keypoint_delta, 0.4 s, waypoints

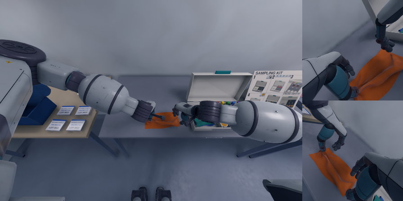R 180 577 333, 0 100 0, -37 0 93, 44, tips 21 26 153, 30 90 155, 6 91 155. L -3 599 367, 0 100 0, -15 0 -99, 38, tips 21 -32 153, 30 -90 154, 6 -91 154. Base. Head 0 50. Camera 670, 0 77 64, 100 0 0

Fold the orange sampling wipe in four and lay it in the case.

R479497500525500514475499491t500500500i500500500m500500500 L515488521472499504530499494t500506500i500499500m500500500 B500500500 E500500
